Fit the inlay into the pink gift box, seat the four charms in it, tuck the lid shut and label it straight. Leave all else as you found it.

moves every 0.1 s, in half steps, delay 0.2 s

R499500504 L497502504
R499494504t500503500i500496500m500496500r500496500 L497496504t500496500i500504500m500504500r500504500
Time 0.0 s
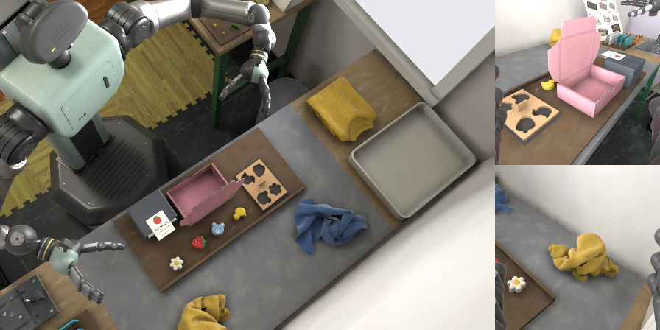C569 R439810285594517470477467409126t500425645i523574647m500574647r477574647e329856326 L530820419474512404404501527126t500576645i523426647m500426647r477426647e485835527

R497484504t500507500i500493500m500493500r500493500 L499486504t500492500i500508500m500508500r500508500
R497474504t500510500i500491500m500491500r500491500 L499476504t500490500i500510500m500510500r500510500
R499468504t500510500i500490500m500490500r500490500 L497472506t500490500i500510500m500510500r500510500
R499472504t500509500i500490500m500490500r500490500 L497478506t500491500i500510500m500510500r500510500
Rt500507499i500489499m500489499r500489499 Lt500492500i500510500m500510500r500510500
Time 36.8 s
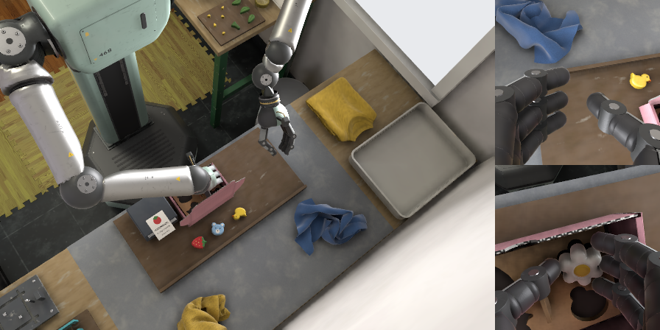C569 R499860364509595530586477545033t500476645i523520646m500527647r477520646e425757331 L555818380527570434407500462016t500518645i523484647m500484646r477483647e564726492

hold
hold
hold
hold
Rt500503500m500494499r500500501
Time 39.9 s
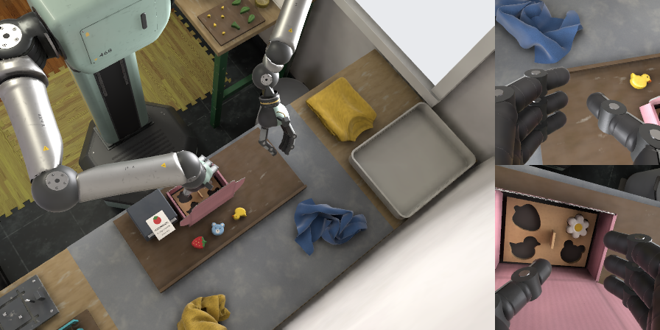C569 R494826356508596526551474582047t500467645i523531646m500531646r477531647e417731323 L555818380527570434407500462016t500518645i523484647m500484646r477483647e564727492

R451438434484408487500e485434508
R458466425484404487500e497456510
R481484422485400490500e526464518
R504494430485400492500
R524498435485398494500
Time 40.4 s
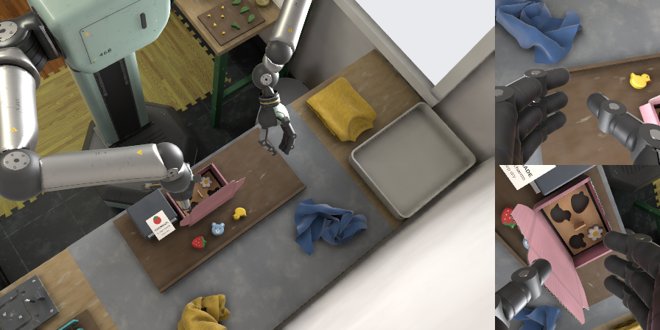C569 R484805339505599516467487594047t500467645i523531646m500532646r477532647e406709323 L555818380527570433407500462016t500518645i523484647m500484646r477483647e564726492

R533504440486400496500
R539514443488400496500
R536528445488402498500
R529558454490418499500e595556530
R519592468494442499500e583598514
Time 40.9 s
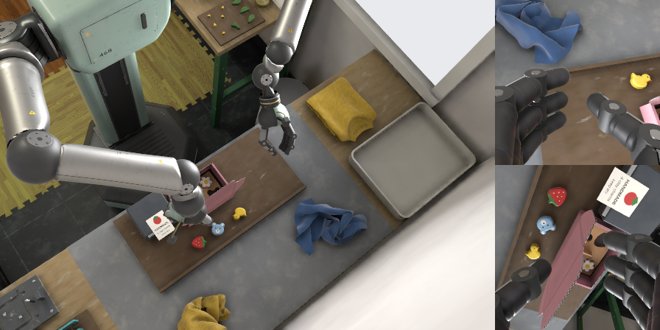C569 R491805320500600507404498528047t500467645i523531646m500532646r477532647e418701330 L556818380527570434407500462016t500518645i523484647m500484646r477483647e564726492

R504618486496468501500e563628501
R492626499498490500500e548636501
R487628506e545628513
R487622506500502500500e551618526 Le505500466
R489604508e548608533
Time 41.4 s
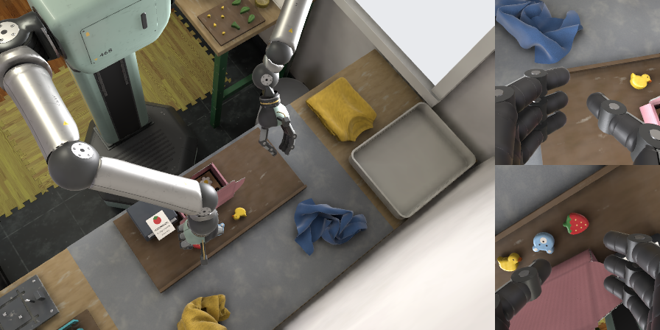C569 R497829311498600501402498481047t500467645i523531646m500532646r477532647e430720331 L556818380527570434407500462016t500518645i523484647m500484646r477483647e564726492

R490582511e543596535
R489544508e538564530
hold
hold
hold
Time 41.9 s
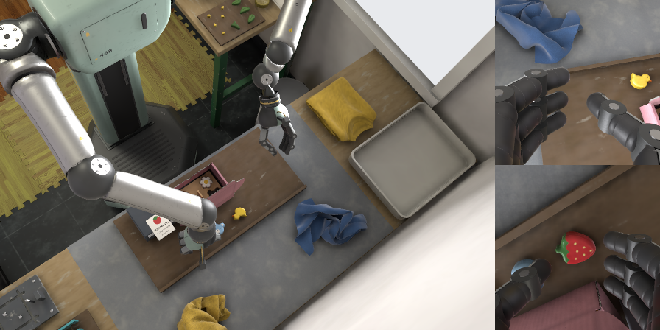C569 R497853312498600501402498481047t500467645i523531646m500532646r477532647e433739332 L556818380527570434407500462016t500518645i523484647m500484646r477483647e564727493

R488530510502500502500
R486556510
R486562514
R486550516502500500500e538574546
R486530516
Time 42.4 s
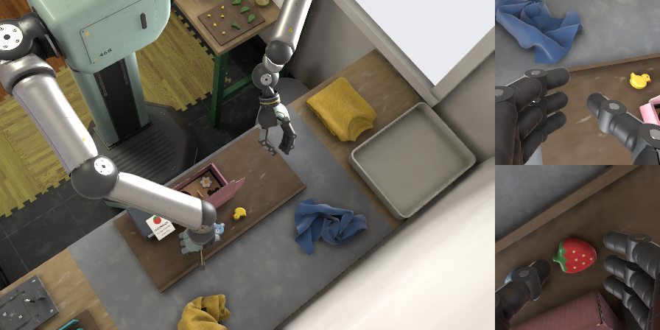C569 R496858312498600501402498482047t500467645i523531646m500532646r477532647e435743334 L555818380527570434407500462016t500518645i523484647m500484646r477483647e564727493

R481514517
hold
hold
Rt500502500i500499500m500499500r500498500
Rt500505500i500496500m500495500r500495500
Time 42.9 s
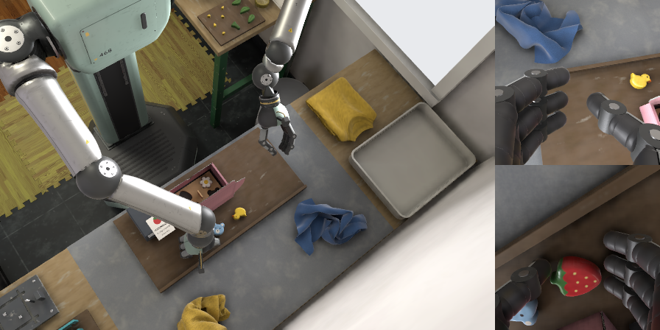C569 R497864310499600501401499484047t500467645i523531646m500532646r477532647e435749335 L555818380527570434407500462016t500518645i523484647m500484646r477483647e564727493

Rt500509500i500492500m500492500r500491500
Rt500511500i500490500m500489500r500489500
R482510528t500502500i500500501m500499500r500499500
Rt500504499i500501500m500500499r500499499
Rt500507497i500499499m500500499r500496498
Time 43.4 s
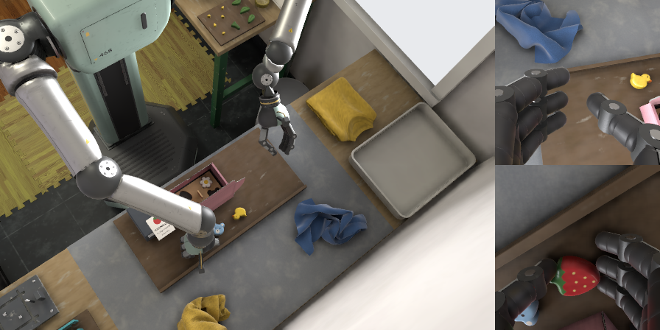C569 R497864310499600500401499484033t500473645i523523646m500523646r477524647e435749335 L556818380527570434407500462016t500518645i523484647m500484646r477483647e564727493

Rm500498499
Rt500508498i500496499m500497500r500494499
Ri500498500r500493499
R484504526t500506499
R484480524t500506499i500499500m500498500r500492499
R487450522502496502500m500497500r500491498
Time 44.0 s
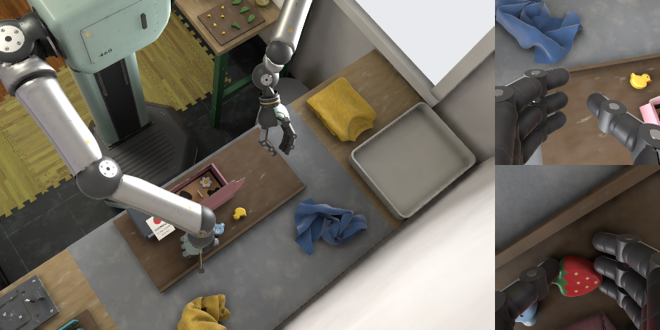C569 R497864310499600501401499484030t500475644i523522645m500522646r477526646e435749335 L556818380527570434407500462016t500518645i523484647m500484646r477483647e564727493

R485420518
R487400516502498502500
R488386514t500507498i500498500m500497499r500491498
R489382517502500502500
R487384522503510505500
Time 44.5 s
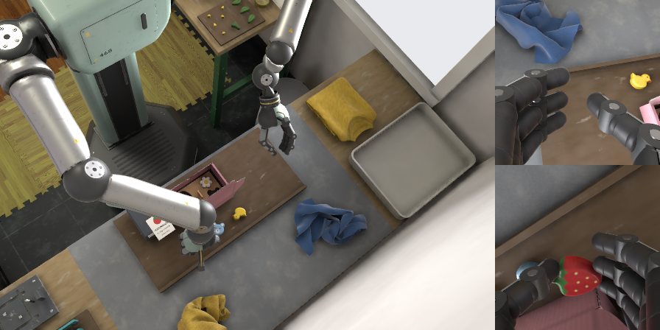C569 R497847310499600500401499484029t500475644i523521646m500522646r477525647e430737330 L555818380527570434407500462016t500518645i523484647m500484646r477483647e564727493

R482386526505526505500
R474398537506556503500e510446514
R467414546508584503500e504438515
R464430549507598505500e508450515
R470450550507602507500e508472511
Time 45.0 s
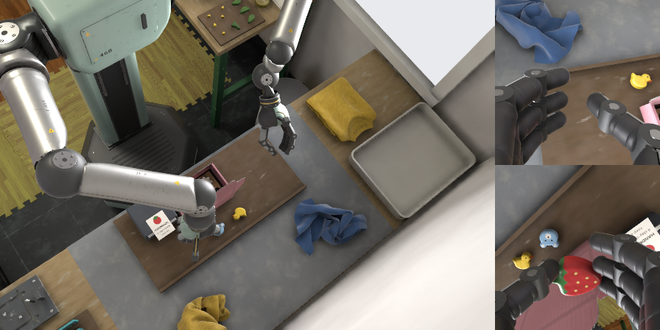C569 R495817313498600501400498500029t500475644i523519645m500521646r477525647e423717327 L556818380527570434407500462016t500518645i523484647m500484646r477483647e564727493

R477470559507604509500e515496508
R484490568509602509500e520524501
R494514580508602511500e529546498
R499536587506602513500e542554502
R500558583508604515500e547544509
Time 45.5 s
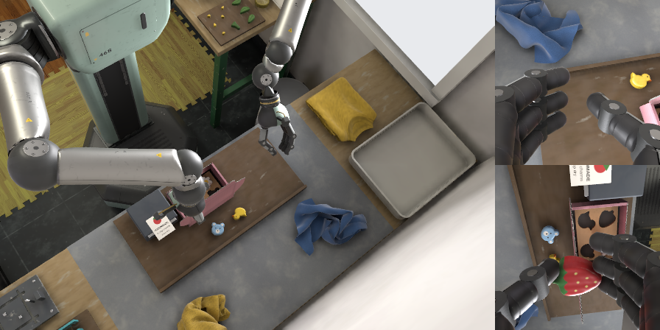C569 R489801329498600509448491585029t500475644i523519645m500521646r477525647e415707327 L555818380527570434407500462016t500518645i523484647m500484646r477483647e564727493

R496574566508604515500e541544508
R491584547506602515500e530568500
R485592534506602517500e523590497
R480600525507604519500e516596498
R479600519507602519500
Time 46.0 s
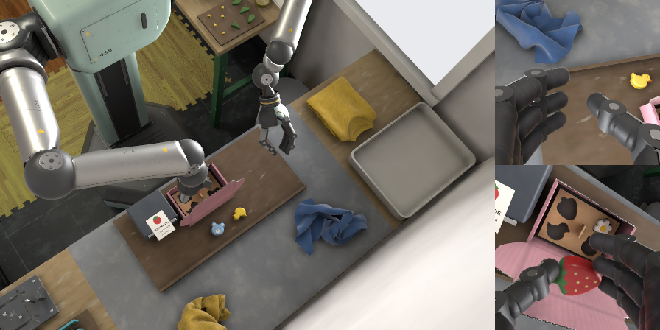C569 R489817348498599517542486590029t500475644i523519646m500521646r477525647e420719325 L556818380527570433407500462016t500518645i523484647m500484646r477483647e564727493

R479604519505600521500
R481600517505592521500
R484584512504564515500
R489566506501534508500
R493536505500512502500
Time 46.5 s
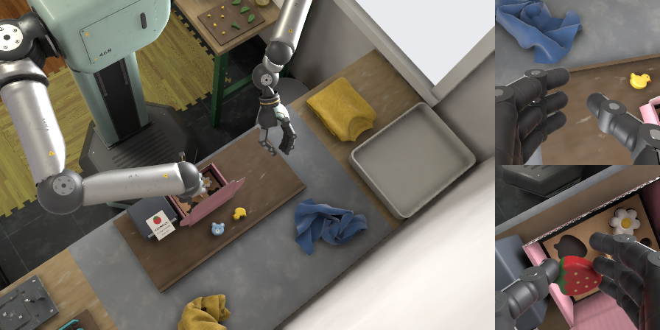C569 R485845353498597524599498517029t500475644i523519646m500521646r477525647e418744324 L555818380527570434407500462016t500518645i523484647m500484646r477483647e564727492

R495514503500504500500
hold
hold
hold
hold
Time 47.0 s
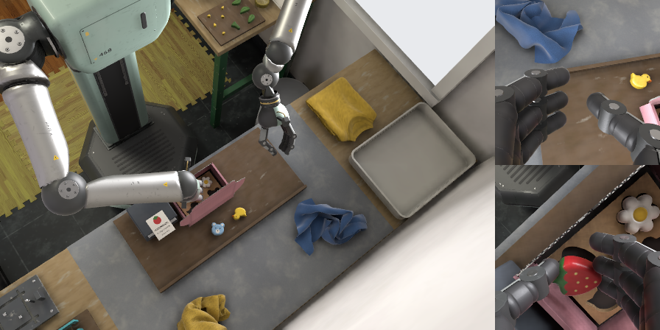C569 R484854354498597526600502501029t500475644i523519646m500521646r477525647e417751326 L555818380527570434407500462016t500518645i523484647m500484646r477483647e564727492

R494508501508496497500
R492518501517492496500
R492524501512494498500
R493522503
R495514503
hold
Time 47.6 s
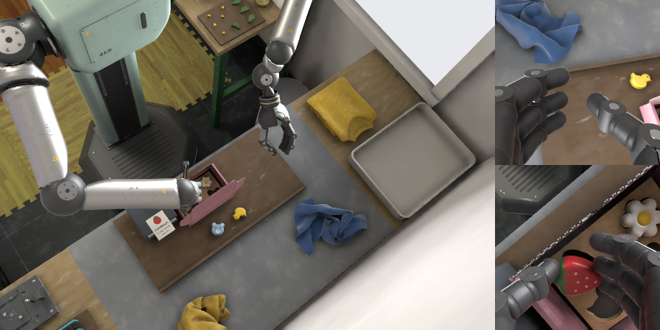C569 R484857354499594533600500505029t500475644i523519646m500521646r477525647e416753326 L555818380527570434407500462016t500518645i523484647m500484646r477483647e564727492

hold
hold
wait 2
Rt500503499m500498499r500495499
Rt500501500m500499500r500499500
Rt500499500i500501500m500501500r500501500
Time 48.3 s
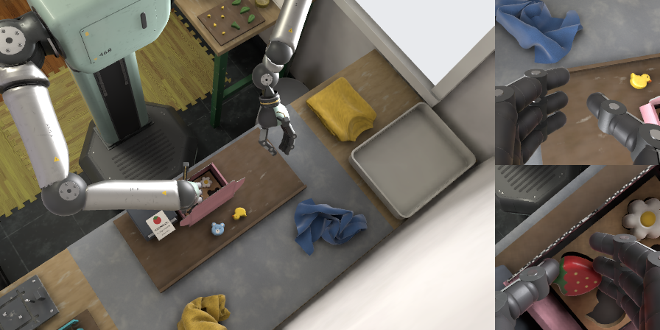C569 R484859354499594533600499505029t500475644i523519646m500521646r477525647e417754326 L555818380527570434407500462016t500518645i523484647m500484646r477483647e564727492

hold
Rt500499500i500502500m500502500r500501500
Rt500499500i500502500m500502500r500501500
Rt500498500i500503500m500502500r500502500
Ri500502500
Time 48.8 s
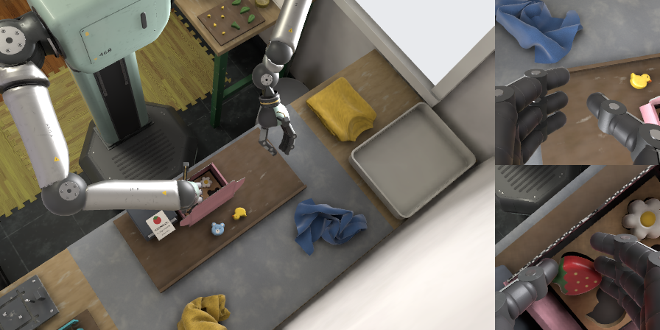C569 R484859354499594533600499505031t500473645i523520646m500522646r477527647e417754326 L556818380527570434407500462016t500518645i523484647m500484646r477483647e564727492

Ri500504500m500502500r500500499
Rm500503500
Ri500503501r500499500
Ri500502501
R496490501i500502501
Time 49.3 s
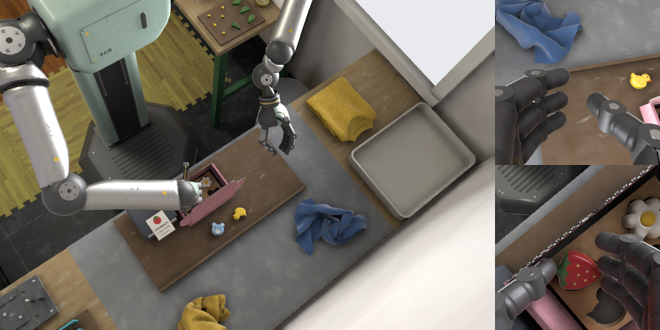C569 R484859354499594533600499505037t500472645i523525646m500526646r477528646e417754326 L556818380527570434407500462016t500518645i523484647m500484646r477483647e564727492

R500472502
R506456503e532472505
R508448501e532470505
R506458503
R500482502
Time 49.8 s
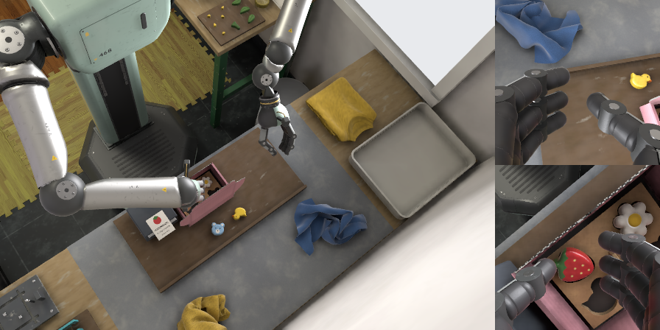C569 R485853354499594533600499505038t500472645i523527647m500527646r477528647e417751325 L555818380527570434407500462016t500518645i523484647m500484646r477483647e564727493

hold
hold
hold
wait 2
R493500505
hold
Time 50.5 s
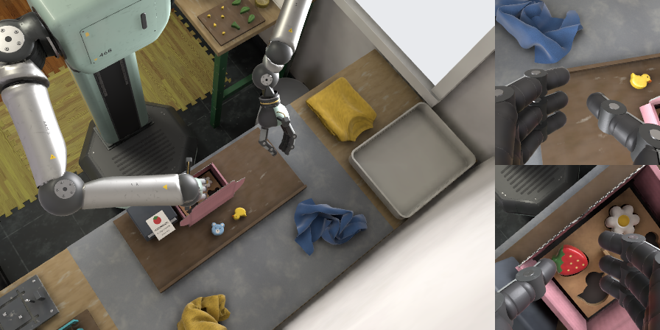C569 R486847354499594533600499505038t500472645i523527647m500527646r477528647e417748325 L556818380527570434407500462016t500518645i523484647m500484646r477483647e564727493

hold
hold
R501502506496500497500t500496500i500504500m500504500r500503500
R509504509491500495500t500493500i500507500m500507500r500507500
R510504512489500494500t500490500i500510500m500510500r500510500
R510502512489500492500t500488500i500511500m500511500r500511500
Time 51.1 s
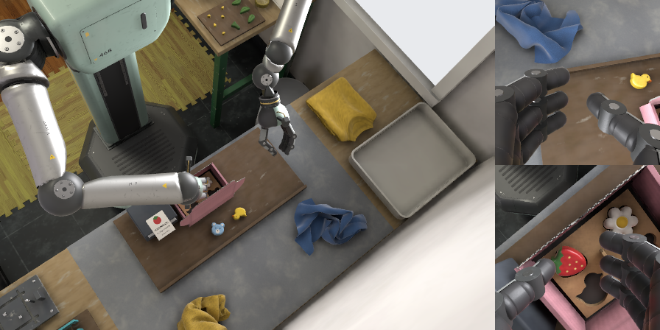C569 R487847354500595531600498505041t500470645i523529647m500529646r477529647e417748325 L556818380527570434407500462016t500518645i523484647m500484646r477483647e564727493

R514502512485500490500t500489500i500510500m500510500r500510500
R518504515483498489500
R522504517481498489500
R520506517482500487500
R514510514487500490500
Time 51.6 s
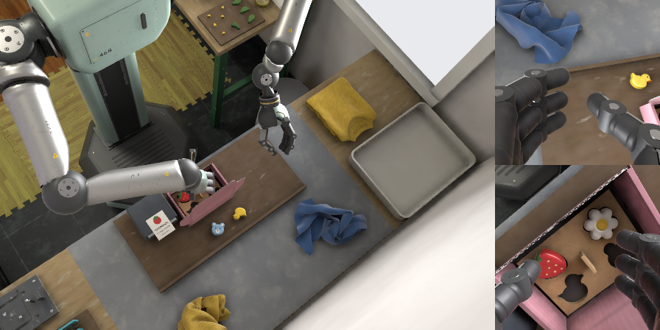C569 R493848357508598518599490506068t500457645i523542647m500542646r477542647e419748325 L555818380527570434407500462016t500518645i523484647m500484646r477483647e564727493

R507516509491500495500
R503518507492500497500
R503518507494500497500
hold
R497504504
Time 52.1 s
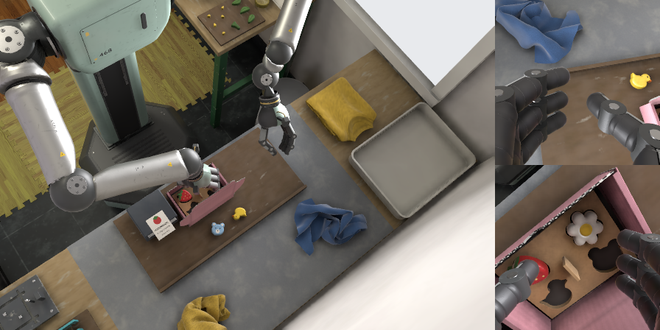C569 R497851360515599508598485508070t500456645i523543647m500543646r477543647e422750327 L555818380527570434407500462016t500518645i523484647m500484646r477483647e564727493

hold
hold
R496516501500500498500
R496530501e513514510
R496534499e516516513
R498526500
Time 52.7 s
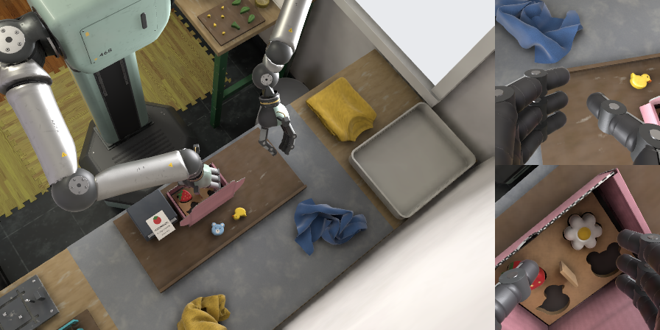C569 R497855360516598508598483508070t500456645i523543647m500543646r477543647e422751328 L555818380527570434407500462016t500518645i523484647m500484646r477483647e564727493

R494516501
R492504497
R493500495
R493500495
R493502495
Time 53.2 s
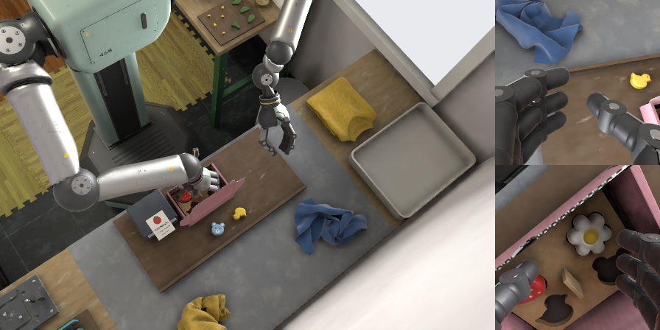C569 R497859359516598508598483508070t500456645i523543647m500543646r477543647e423754328 L556818380527570434407500462016t500518645i523484647m500484646r477483647e564727493

R493502495
hold
R496498501
R499484504
R505470507
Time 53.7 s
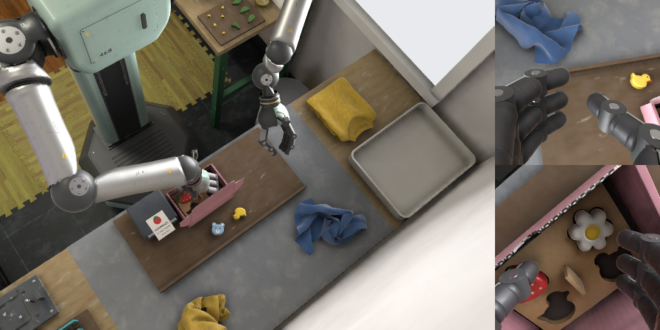C569 R496859358516598508598483508070t500456645i523543647m500543646r477543647e421753328 L556818380527570434407500462016t500518645i523484647m500484646r477483647e564727493

R513460510
R517458511
R519458511
R515464510
R509478507
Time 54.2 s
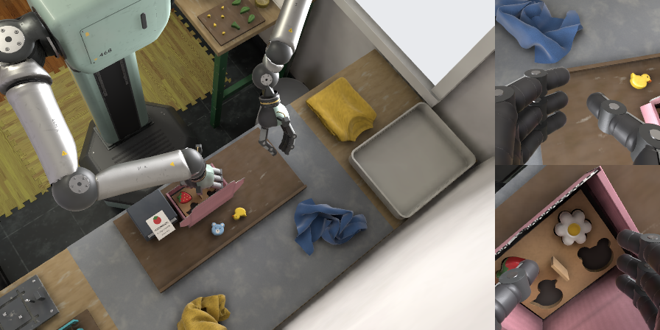C569 R500850359516598508598483508070t500456645i523543647m500543646r477543647e423749328 L556818380527570434407500462016t500518645i523484647m500484646r477483647e564727493

hold
R496500501
hold
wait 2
L493510481511498508500t500503500i500497500m500497500r500497500e510484415
L487518454524492516500t500507500i500493500m500493500r500494500e512480360
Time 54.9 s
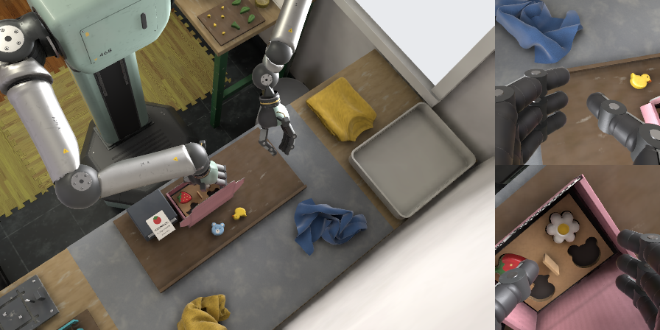C569 R502845360516598508598483508070t500456645i523543647m500543646r477543647e425747328 L555818380527570434407500462016t500518645i523484647m500484646r477483647e564727492

L481526422539486522500t500510500i500490500m500490500r500491500e502484308
L477534408549482525500t500511500i500489500m500489500r500489500e481500283
L475536407549480523500t500512500i500488500m500489500r500488500e460514290
L478538418543482521500t500512500i500489500m500489500r500489500
L468546427540484518500
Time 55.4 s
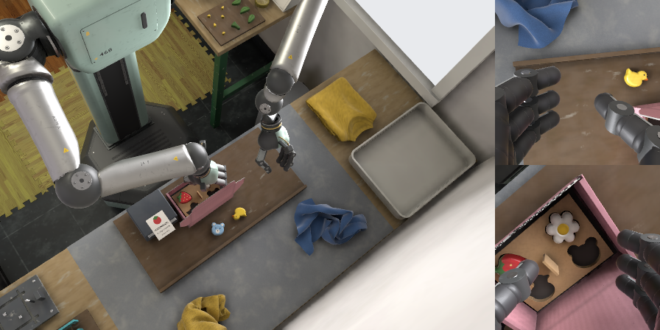C569 R502846360516598508598483508070t500456645i523543647m500543646r477543647e425747328 L553824365519588456411496454034t500526645i523475647m500475646r477475647e564724461

L447560436538484516500
L425570449532486513500
L412574463525490508500
L420570478518494505500
L443564492512496504500
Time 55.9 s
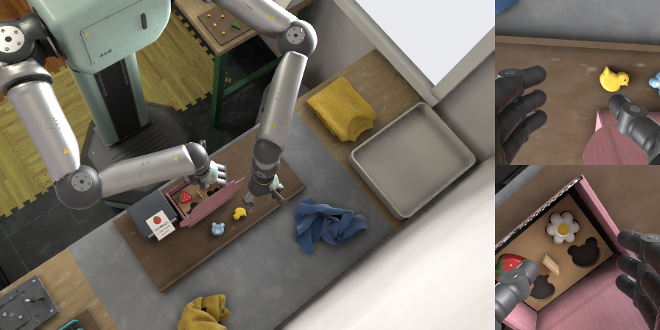C569 R502845360516598508598483508070t500456645i523543647m500543646r477543647e426747328 L541839345507600493420501440055t500537645i523464647m500464646r477465647e546732419

L469548502508496501500
L487526508
hold
L494504511500502500500
hold
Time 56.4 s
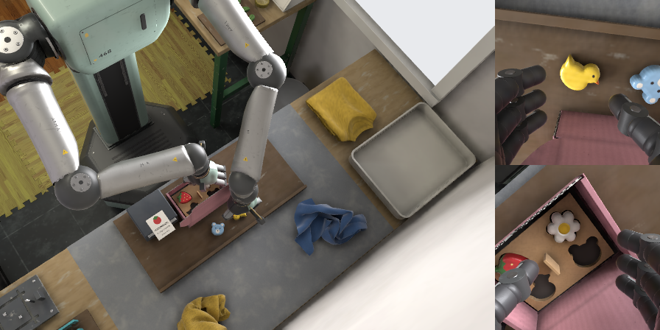C569 R502845360516598508598483508070t500456645i523543647m500543646r477543647e425747328 L529853341504600504422505437056t500538645i523464647m500464646r477464647e532743406

L492514513t500499500
L490538515
L488556514
L487558516502504502500
L487542516
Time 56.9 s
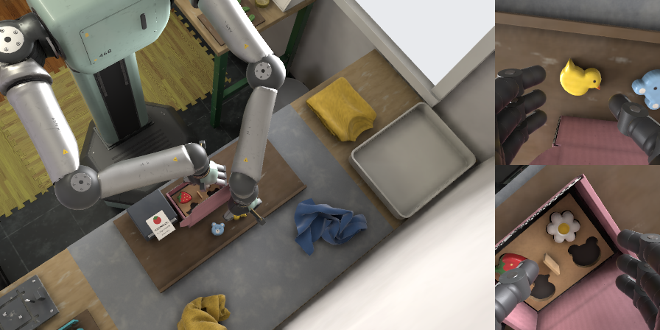C569 R502845360516598508598483508070t500456645i523543647m500543646r477543647e425747328 L529856341504600503422505437056t500537645i523464647m500464646r477464647e531745406

L487522516502502500500
Lt500501500
hold
R498502502
L479508521t500497500i500503500m500503500r500504500
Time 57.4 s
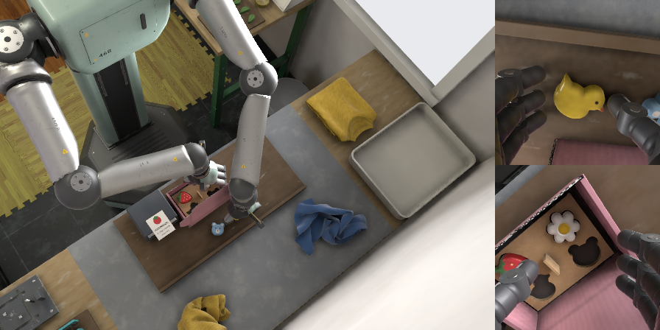C569 R502845360516598508598483508070t500456645i523543647m500543646r477543647e425747328 L530864340504600503422505437055t500537645i523464647m500464646r477464647e528750405

Lt500493500i500507500m500507500r500507500
Lt500489500i500510500m500510500r500510500
Lt500489500i500510500m500510500r500506500
Lt500495500i500505500m500505500r500506500
Lt500498500i500499500m500501500r500501500
Lt500495498i500500499m500503499r500502499
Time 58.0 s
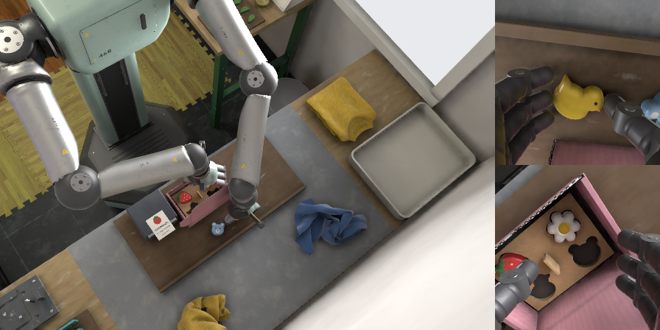C569 R502845360516598508598483508070t500456645i523543647m500543646r477543647e425747328 L530864340504600502422505437043t500532645i523473647m500471647r477473647e528750405

Lt500491498i500502499m500505499r500503499
Lt500490497m500506498
Lt500491498i500503500m500508498r500503499
hold
Lm500510499
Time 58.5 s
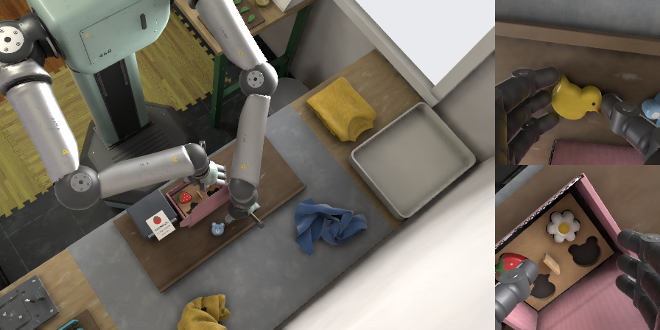C569 R502845360516598508598483508070t500456645i523543647m500543646r477543647e425747328 L530864340504600503422505437042t500529645i523476646m500469647r477477646e528750405

L481496521504502503500r500501500
L483478522504494503500m500510498
L489466521502474500500i500502499r500501500
L497468520500442500500
L505476519500418502500
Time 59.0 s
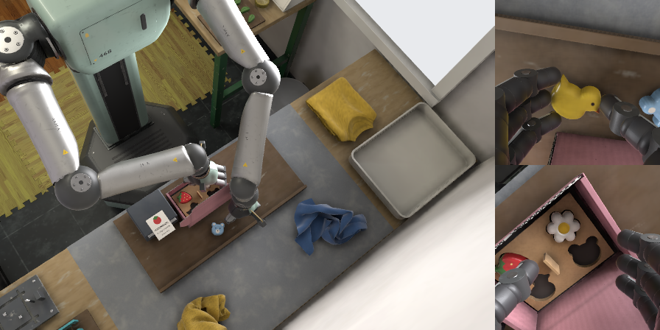C569 R502845360516598508598483508070t500456645i523543647m500543646r477543647e425747328 L530860340504600503427505432042t500529644i523477646m500469647r477479645e529749405

L507482519500408502500
L507484521498408502500
L506486527498408502500
L509490534498406502500
L512494542497404504500
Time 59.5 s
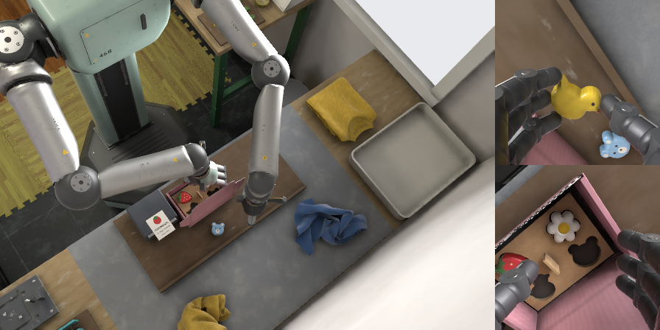C569 R502845360516598508598483508070t500456645i523543647m500543646r477543647e425747328 L539853341503600502502501400042t500529645i523478645m500469647r477479645e535749410

L515500551495404503500
L520502557496402501500
L521506562497402504500
L525506564497398504500
L521508564497400504500e512514528
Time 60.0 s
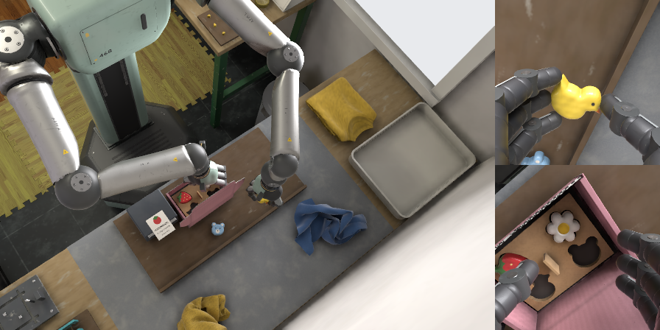C569 R502845360516598508598483508070t500456645i523543647m500543646r477543647e425747328 L550852352502600499584498446042t500529645i523478645m500469647r477479645e546754424

L516508559497400504500e509506520
L514508555497400504500e507506519
L512510554497400504500e503516519
L508510554497396506500e501524520
L503512551499398506500e498520514
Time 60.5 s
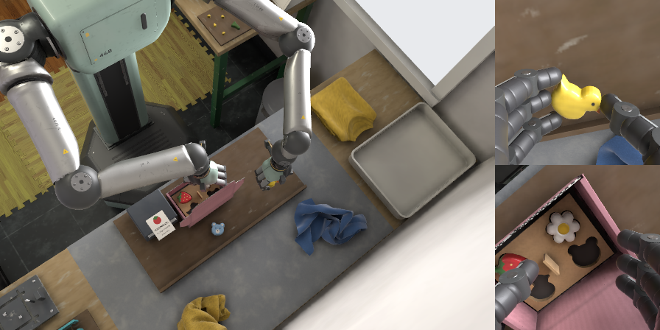C569 R502846360516598508598483508070t500456645i523543647m500543646r477543647e425747328 L556854368501600497593501538042t500529645i523478645m500469647r477479645e556757441

L501514549499398506500e499514508
L500516544499402506500e496518512
L498526538499422504500e492526503
L497542522500460502500e483530477
L497544508500486502500e481524465
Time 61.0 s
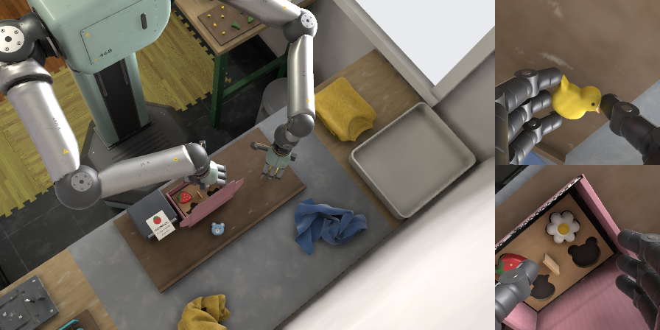C569 R502845360516598508598483508070t500456645i523543647m500543646r477543647e425747328 L558858380499600495524505597042t500529645i523478645m500469647r477479645e559761456

L496524501500498500500
hold
Lt500491498i500501500m500508499
hold
L495500503
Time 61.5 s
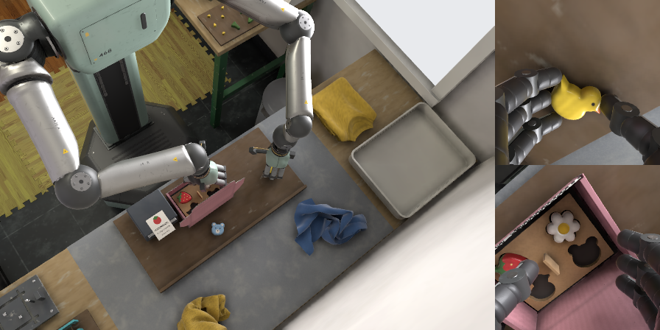C569 R502845360516598508598483508070t500456645i523543647m500543646r477543647e425747328 L558864382499600495512505599042t500529644i523478645m500469647r477479645e558764457

hold
L496500501
hold
Lt500495499m500506499
L495502503t500499500i500501500m500502500
Lt500501500i500499500m500499500
Lr500499500
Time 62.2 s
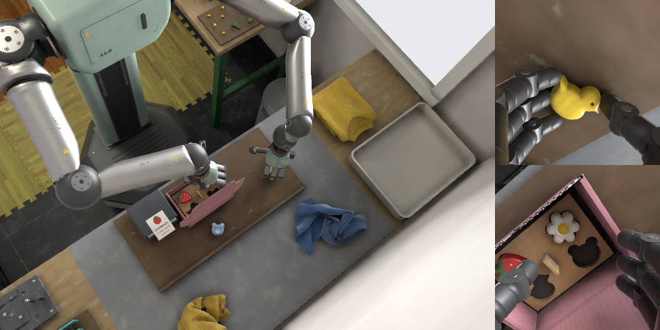C569 R502845360516598508598483508070t500456645i523543647m500543646r477543647e425747328 L558864382499600495513505599042t500528644i523477646m500469647r477479645e558764458

Lt500501500i500499500m500499500r500498500
Lt500502500i500498500m500499500r500498500
Lt500505500i500496500m500496500r500496500
Lt500510500i500490500m500493499r500489500
Lt500512500i500490500m500494499r500488500
Lt500512501m500498500r500490501
L496502501t500510501m500501500
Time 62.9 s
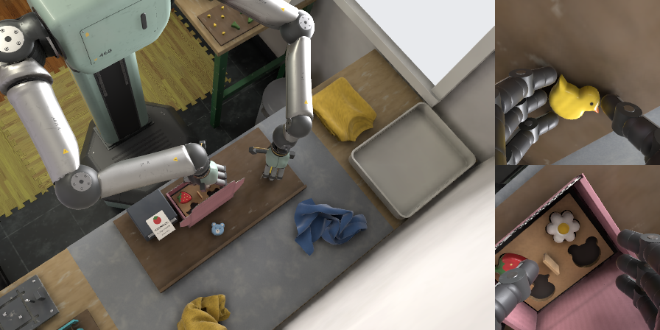C569 R502845360516598508598483508070t500456645i523543647m500543646r477543647e425747328 L558864382499600495513505599051t500532644i523472646m500463647r477474646e558764458

Lm500503500
L497496504
L497474506i500499501
L495458503t500498500
L496472501t500495500
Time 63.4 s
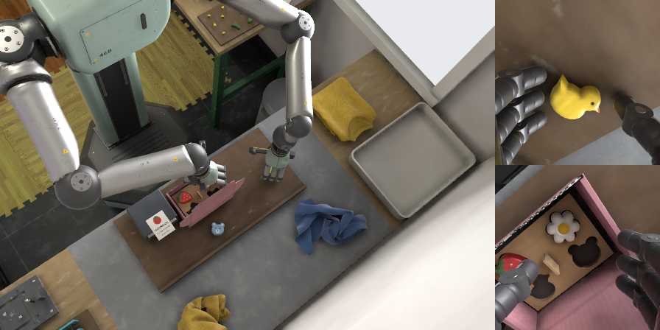C569 R502845360516598508598483508070t500456645i523543647m500543646r477543647e425747328 L558864382499600495513505599063t500543645i523465646m500463647r477464647e558764457

Lt500494500
hold
hold
L496500501
hold
